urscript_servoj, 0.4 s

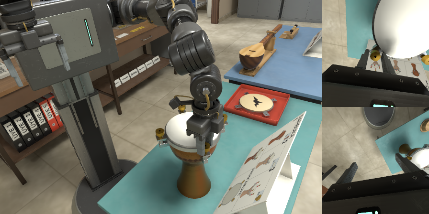R joints 136 25 -94 129 -73 41 -161, 360 -143 545, 0 0 -100, 0 100 0, 110. L joints 98 2 -116 46 -77 23 149, 663 142 309, 0 1 -100, -24 97 1, 35. Torso joints 802. Base. Camera 989 -205 780, -69 45 -57, 60 79 -10
servoj([2.3726, 0.4372, -1.6478, 2.2575, -1.2717, 0.7214, -2.8071]) # right
rq_move(0) # right
servoj([1.7076, 0.0331, -2.0212, 0.8075, -1.3389, 0.3998, 2.6070]) # left
rq_move(173) # left
set_torso([0.802])
set_base([0.000, 0.000, 0.0000])

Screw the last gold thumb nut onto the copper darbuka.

servoj([2.3730, 0.4387, -1.6476, 2.2585, -1.2717, 0.7217, -2.8073]) # right
servoj([1.7076, 0.0385, -2.0157, 0.8151, -1.3370, 0.3954, 2.6100]) # left
rq_move(205) # left
set_base([0.000, 0.000, 0.0001])
